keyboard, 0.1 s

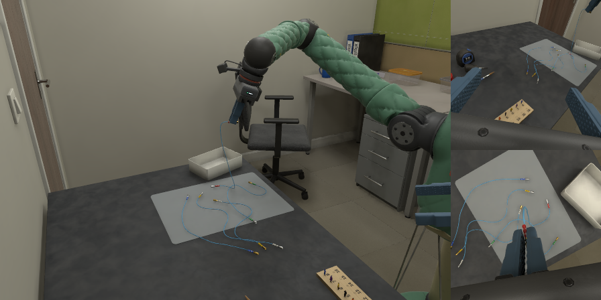R 17 353 1021, -36 93 4, -11 -9 99, 5. L 363 374 571, -86 29 42, 45 6 89, 110. Camera 637, -1 41 91, 100 2 0

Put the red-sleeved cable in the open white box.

R> a9 r18 w12 e1
